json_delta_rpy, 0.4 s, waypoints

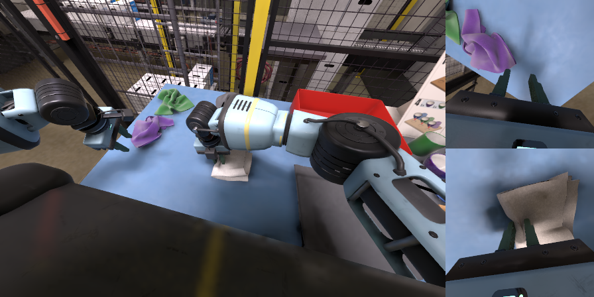R 458 102 22, 2 -19 -98, 10 -98 19, 20. L 400 410 107, 25 6 -97, -93 -26 -26, 39. Base. Head 14 54. Camera 184 18 501, 56 14 -81, 25 -97 0

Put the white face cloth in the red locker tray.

{"right": {"position": {"x": 0.1, "y": -4.8, "z": -0.8}, "rotation": {"roll": 0.0, "pitch": -0.1, "yaw": 0.1}, "grip": 0.06}, "left": {"position": {"x": 0.2, "y": 0.1, "z": -0.1}, "grip": 0.35}, "base": {"forward": 0.0, "left": 0.1, "turn_left": 0.0}}
